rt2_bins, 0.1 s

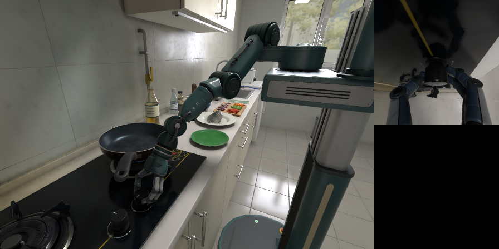R 416 441 28, 15 59 -79, -98 20 -4, 33, tips 0 -25 123, 10 23 123, -10 21 123. Camera 122 739 417, 41 -83 -38, -89 -45 1

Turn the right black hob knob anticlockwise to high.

0 128 128 128 128 128 128 211 128 128 128 128 128 128 128 128 128
